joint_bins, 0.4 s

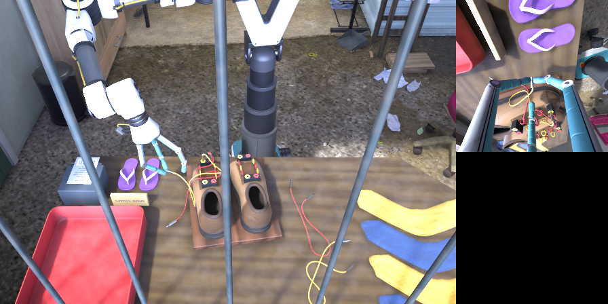R joints 88 84 -106 99 -80 63 62, 443 -400 890, 9 24 -97, -63 77 13, 40, tips 0 -9 200, 8 5 199, -53 30 199. Torso joints 399. Base. Camera 1298 -305 1835, -69 8 -72, 14 99 -2

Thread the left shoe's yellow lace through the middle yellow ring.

130 119 105 120 127 109 127 36 128 128 128 128 128 128 128 128 128 129 128 128 128
